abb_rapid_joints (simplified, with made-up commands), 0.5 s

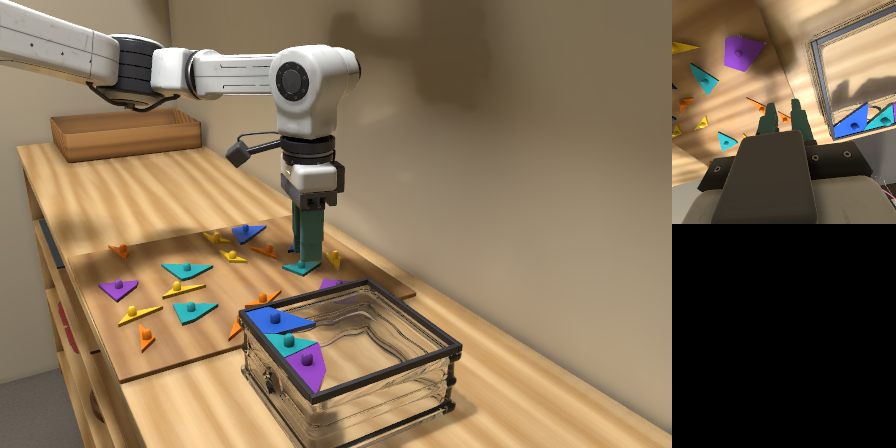R joints -36 72 87 98 -72 -95 -48, 773 -124 121, 0 0 -100, -21 -98 0, 22. Torso joints 441. Base. Camera 423 -757 440, 49 79 -37, 85 -52 2
MoveAbsJ [-36.0,71.6,87.2,97.8,-72.3,-95.1,-48.2], v10, fine, tool0;
g_MoveTo 21.8;
Set_torso [441.3];
Set_base [0.0,0.0,0.0];

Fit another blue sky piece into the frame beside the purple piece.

MoveAbsJ [-46.0,72.5,88.0,84.6,-72.4,-90.1,-27.3], v300, fine, tool0;
Set_base [0.1,0.1,0.0];
